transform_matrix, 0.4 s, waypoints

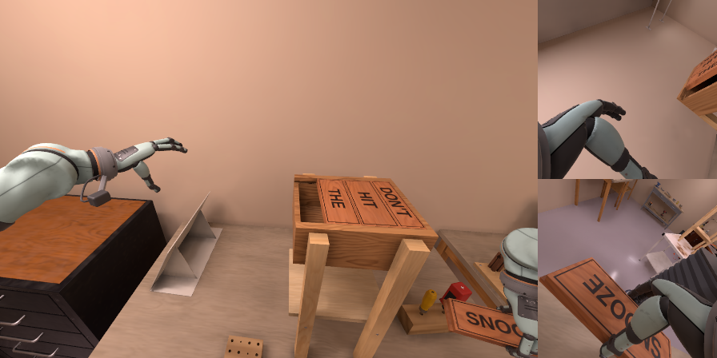R 293 -555 1079, 19 -18 -97, -89 38 -25, 66, tips 12 -4 105, 17 75 106, 3 75 105. L 541 201 1379, 51 -42 -75, -55 51 -66, 81, tips 13 15 100, 18 -94 101, 3 -94 103. Base. Head -3 30. Camera 83 -6 1606, 87 -5 -50, -6 -100 0
right matrix: -0.416 -0.890 0.188 0.293 -0.905 0.384 -0.181 -0.555 0.089 -0.246 -0.965 1.079; gripper: 0.066; thumb: 0.012 -0.004 0.105; index: 0.017 0.075 0.106; middle: 0.003 0.075 0.105
left matrix: -0.663 -0.549 0.508 0.541 -0.748 0.514 -0.420 0.201 -0.031 -0.659 -0.751 1.379; gripper: 0.081; thumb: 0.013 0.015 0.100; index: 0.018 -0.094 0.101; middle: 0.003 -0.094 0.103
base: 0.000 0.000 0.000
head: -0.056 0.516

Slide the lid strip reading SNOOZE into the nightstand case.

right matrix: -0.644 -0.699 0.310 0.327 -0.763 0.554 -0.333 -0.545 0.061 -0.451 -0.890 1.225; gripper: 0.051; thumb: 0.013 0.017 0.107; index: 0.017 0.057 0.105; middle: 0.004 0.066 0.104
left matrix: -0.663 -0.549 0.509 0.540 -0.748 0.514 -0.421 0.201 -0.031 -0.660 -0.751 1.380; thumb: 0.013 0.015 0.101; middle: 0.003 -0.093 0.103
